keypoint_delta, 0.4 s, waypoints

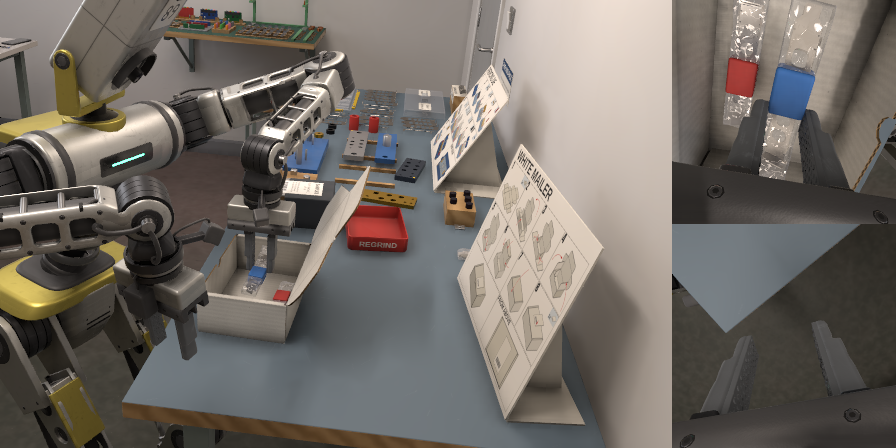R -179 539 751, 9 98 15, 85 0 -53, 44. L -97 601 1089, 0 100 0, -99 0 15, 25. Base. Camera 677, 3 43 90, 100 -7 0

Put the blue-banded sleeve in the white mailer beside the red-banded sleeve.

R499500500 L499550500492501501512500498 B500500500
